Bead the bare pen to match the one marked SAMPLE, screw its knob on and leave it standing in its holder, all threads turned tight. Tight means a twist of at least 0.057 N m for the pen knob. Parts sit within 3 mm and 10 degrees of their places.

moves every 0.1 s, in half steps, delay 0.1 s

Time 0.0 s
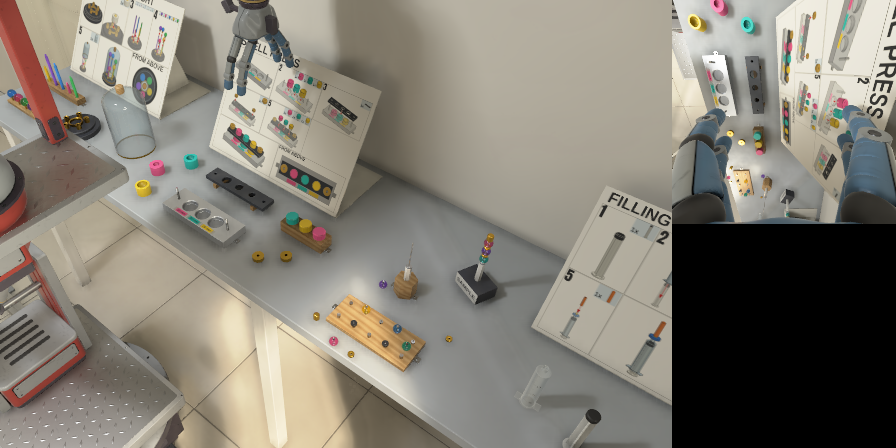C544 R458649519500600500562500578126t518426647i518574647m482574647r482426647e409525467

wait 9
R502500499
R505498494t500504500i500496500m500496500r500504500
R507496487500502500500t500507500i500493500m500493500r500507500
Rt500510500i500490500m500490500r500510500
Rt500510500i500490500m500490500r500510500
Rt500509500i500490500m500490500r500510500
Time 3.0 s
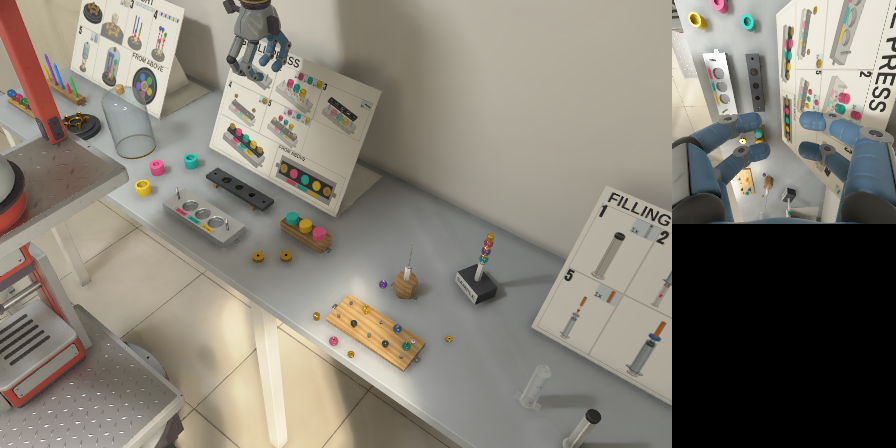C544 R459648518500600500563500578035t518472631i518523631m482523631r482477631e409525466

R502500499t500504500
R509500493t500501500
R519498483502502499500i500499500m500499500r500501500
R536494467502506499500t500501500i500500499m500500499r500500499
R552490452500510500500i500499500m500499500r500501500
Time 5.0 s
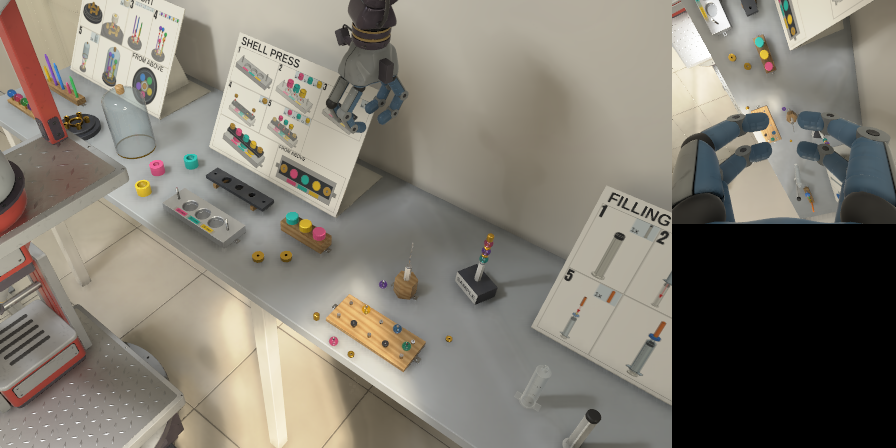C544 R513632447500600501585500553027t518478631i518521631m482521631r482479631e432525427

R536470396500512500500
R530472396498512501500
R526472396498510501500
R519472407499510498500
R512478425499508498500
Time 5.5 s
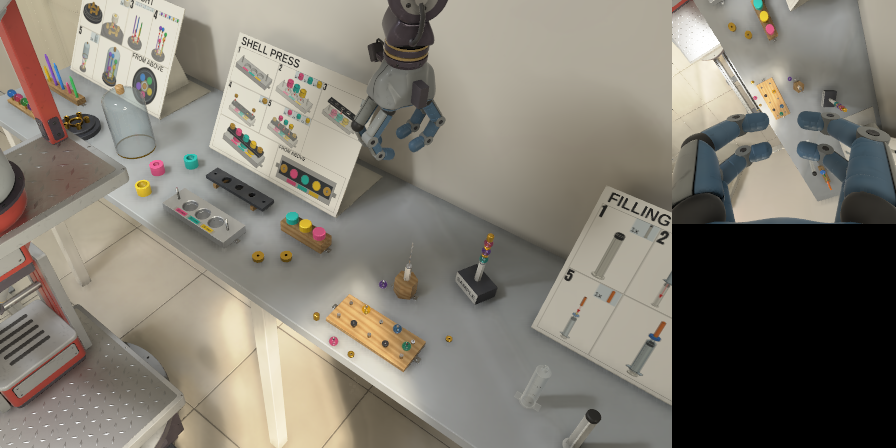C544 R521625422500600501590500544027t518478631i518521631m482521631r482479631e434526416

R508486451
R505494471500502500500
R502496486
hold
R500500500
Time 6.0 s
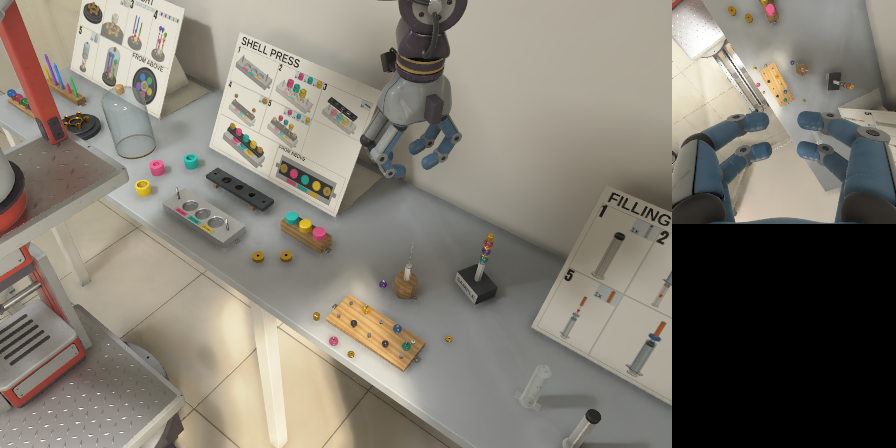C544 R523621409500600501591499540027t518478631i518521631m482521631r482479631e434526410

hold
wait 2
R502504499
R505512496e508508494
R506524495e511512489
R505536496e512516486
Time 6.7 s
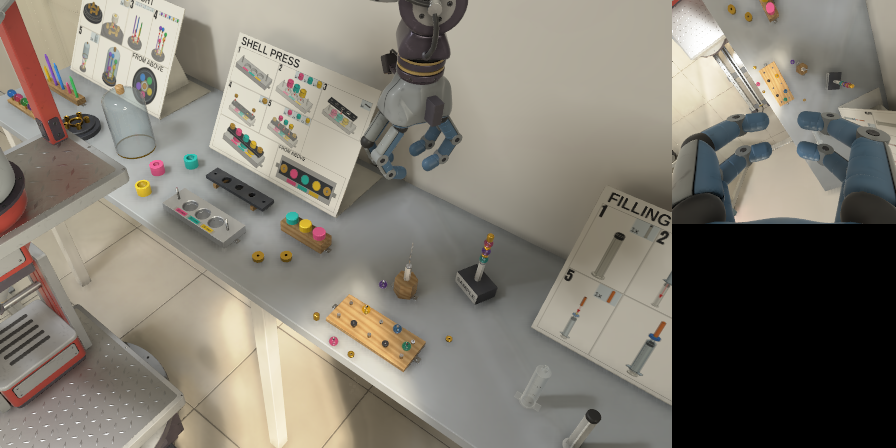C544 R523622409500600500591499541027t518478631i518521631m482521631r482479631e435527410

R503540500e512518486
R503548500e515522486
R502548499e513522487
R500538500e509520488
R500536500e509522488
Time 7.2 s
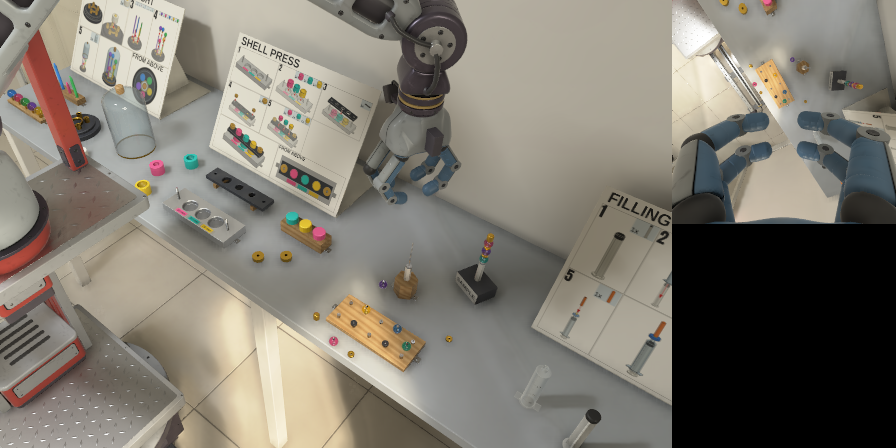C544 R524635408500600500591499540027t518478631i518521631m482521631r482479631e439533405

R500536500e507524487
R498540501e507526487
R498542501e507528489
R498544501e510530490
R498540501e507530489
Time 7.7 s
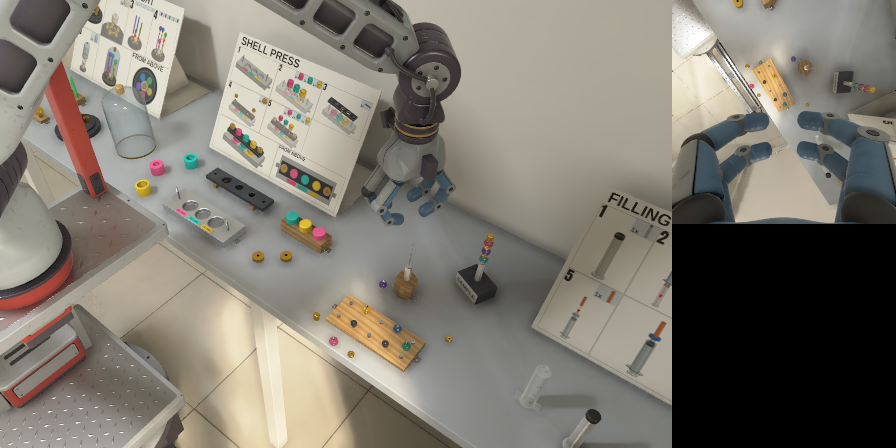C544 R524646408500600500591499541027t518478631i518521631m482521631r482479631e441540402

R498540501e507530489
R498542501e508532491
R498540501e505532491
R498542501e505534491
R498544501e505534491
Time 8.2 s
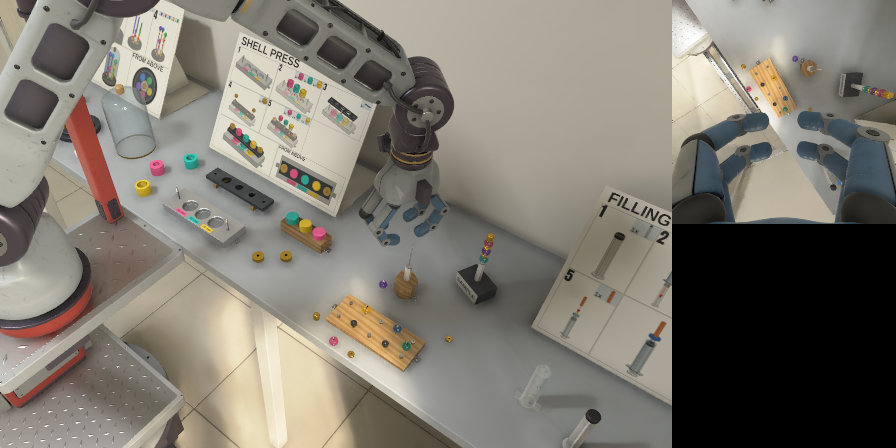C544 R524656408500600500591499541027t518478631i518521631m482521631r482479631e442547400

R498544501e507534492
R498540501e505532494
R498538501e505532494
R498536501e502532493
R498540501e504534495
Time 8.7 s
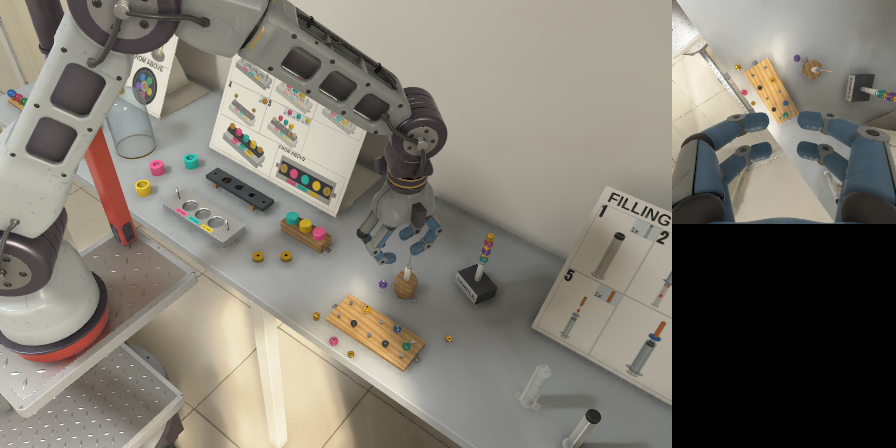C544 R523668409500600500591499540027t518478631i518521631m482521631r482479631e444558397

R498538501e504534495
R497530502e499532496
R497520502e496524495
hold
hold
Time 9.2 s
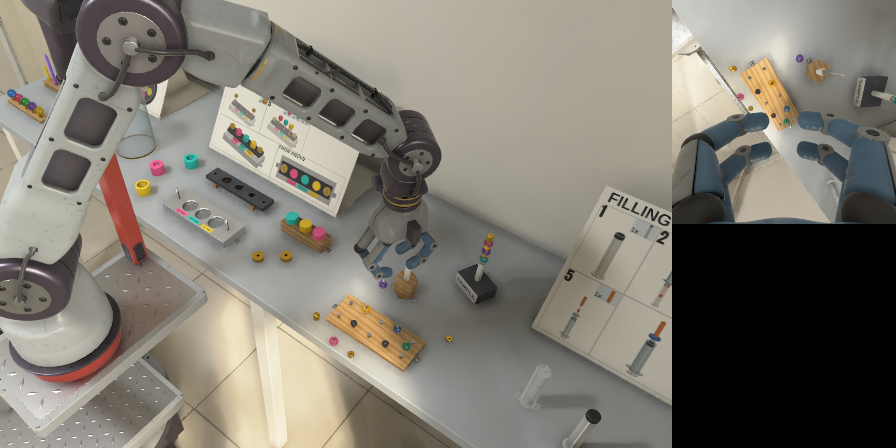C544 R523676409500600500591500541027t518478631i518521631m482521631r482479631e443564396

R500500500
hold
hold
R502508496498506501500t500501500i500499500m500499500r500501500
R504518489498516501500i500497499m500497499r500503499
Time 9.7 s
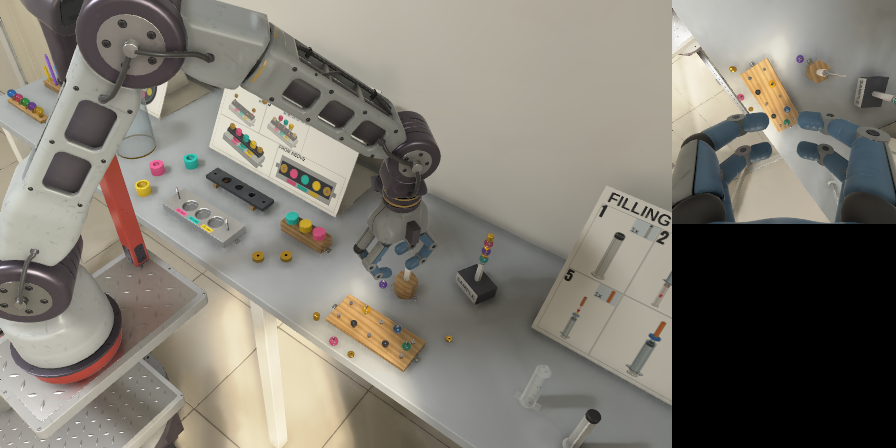C544 R523676409500600500591499540027t518478631i518521631m482521631r482479631e443564396

R507534477500532500500t500504498i500494497m500494497r500506497
R508550468500548500500t500500499i500499499m500499499r500501499
R514570459500562500500t500501500i500501500m500501500r500499500
R515584451500572500500t500499501
R517590447500576500500
